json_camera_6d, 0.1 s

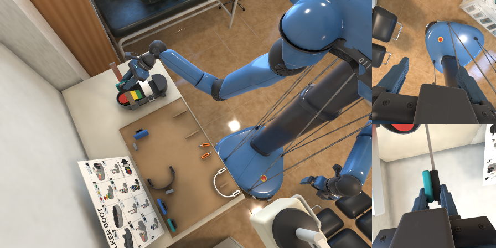R -279 -185 977, -72 57 40, 48 82 -31, 26. L 582 296 968, 1 34 94, -78 -59 22, 94. Base. Camera 1121, -1 -34 -94
{"right": {"position": [-0.279, -0.185, 0.977], "rotation": [0.499, 0.032, 0.866, 0.477, 0.824, -0.305], "gripper": 0.026}, "left": {"position": [0.582, 0.296, 0.968], "rotation": [-0.627, 0.735, -0.258, -0.779, -0.587, 0.220], "gripper": 0.094}, "base": [0.000, 0.000, 0.000]}

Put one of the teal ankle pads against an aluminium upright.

{"right": {"position": [-0.279, -0.175, 1.005], "rotation": [0.499, 0.031, 0.866, 0.475, 0.826, -0.304], "gripper": 0.000}, "left": {"position": [0.582, 0.296, 0.968], "rotation": [-0.627, 0.735, -0.258, -0.779, -0.587, 0.220], "gripper": 0.094}, "base": [0.000, 0.000, 0.000]}
